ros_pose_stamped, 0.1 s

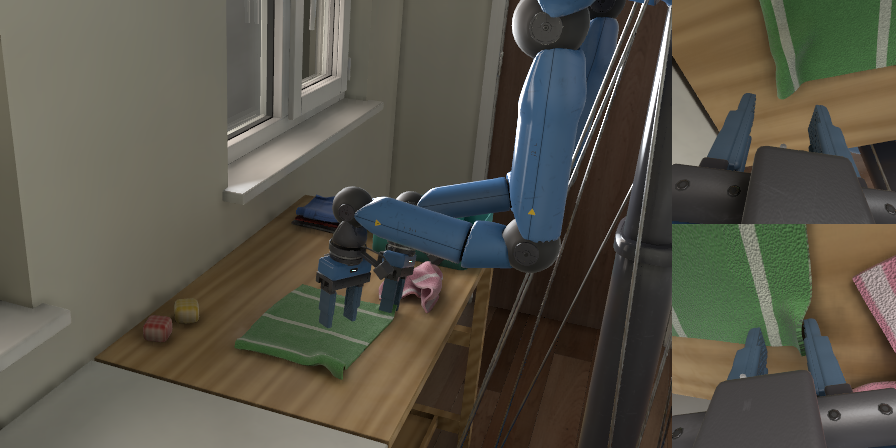R 388 -15 25, 1 34 -94, 1 -94 -34, 36. L 393 252 126, 6 6 -100, -42 -90 -8, 50. Base. Camera -154 1469 875, 39 -84 -39, -90 -43 4
right_pose: {position: {x: 0.3878, y: -0.0149, z: 0.0247}, orientation: {x: -0.985, y: -0.005, z: -0.008, w: 0.173}}
right_gripper: {position: 0.0358}
left_pose: {position: {x: 0.3926, y: 0.2525, z: 0.1264}, orientation: {x: -0.975, y: 0.217, z: -0.022, w: 0.036}}
left_gripper: {position: 0.0501}
base: {forward: 0.0000, left: 0.0000, turn_left: 0.000}

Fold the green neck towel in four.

right_pose: {position: {x: 0.3882, y: -0.0158, z: 0.0254}, orientation: {x: -0.985, y: -0.006, z: -0.008, w: 0.174}}
left_pose: {position: {x: 0.3926, y: 0.2495, z: 0.1301}, orientation: {x: -0.964, y: 0.263, z: -0.025, w: 0.031}}
left_gripper: {position: 0.0471}
base: {forward: 0.0000, left: 0.0002, turn_left: 0.000}
